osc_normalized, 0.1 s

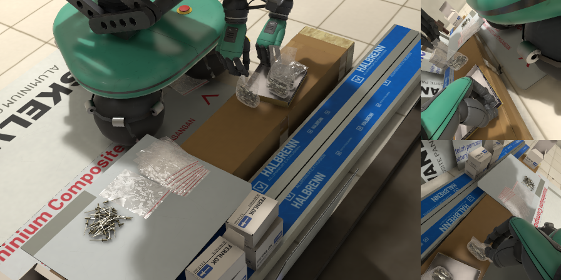R 397 -3 252, 10 30 -95, 11 -95 -29, 0, tips 15 43 123, 22 58 127, 4 54 125, -13 48 122, -27 50 109. L 338 210 120, 8 6 -100, -3 100 6, 0, tips 16 -40 124, 21 -53 125, 4 -51 125, -13 -49 121, -28 -49 110. Camera 1145 -1104 1255, -46 56 -69, 81 58 -6

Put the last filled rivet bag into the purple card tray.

[-0.014, 0.101, -0.006, 0.007, 0.001, 0.003, 1.00, 0.000, 0.000, 0.000, 0.000, 0.000, 0.000, 0.000, 0.000, 0.000, 0.000, 0.000, 0.000, 0.000, 0.000, 0.000, 0.000, 0.000, 0.000, 0.000, 0.000, 0.000, 1.00, 0.000, 0.000, 0.000, 0.000, 0.000, 0.000, 0.000, 0.000, 0.000, 0.000, 0.000, 0.000, 0.000, 0.000, 0.000]
